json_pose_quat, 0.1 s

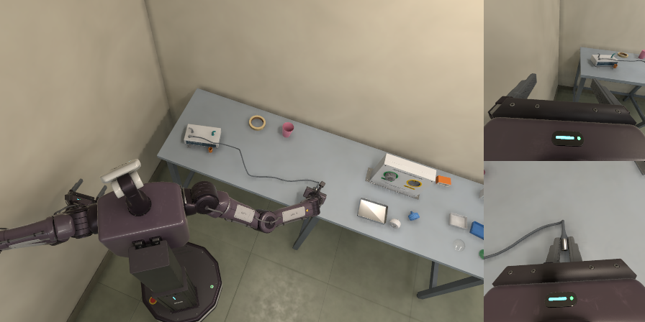R 195 -838 35, 56 -44 -71, -62 -79 0, 15. L 356 266 252, 86 -45 -26, -47 -88 -1, 110. Base. Camera -440 -202 1735, 46 -14 -88, -23 -97 4
{"right": {"position": [0.195, -0.838, 0.035], "rotation": [0.125, 0.873, -0.303, 0.362], "gripper": 0.015}, "left": {"position": [0.356, 0.266, 0.252], "rotation": [0.141, 0.768, -0.195, 0.593], "gripper": 0.110}, "base": [0.000, 0.000, 0.000]}

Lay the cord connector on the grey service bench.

{"right": {"position": [0.194, -0.837, 0.021], "gripper": 0.000}, "left": {"rotation": [0.142, 0.768, -0.194, 0.593]}}
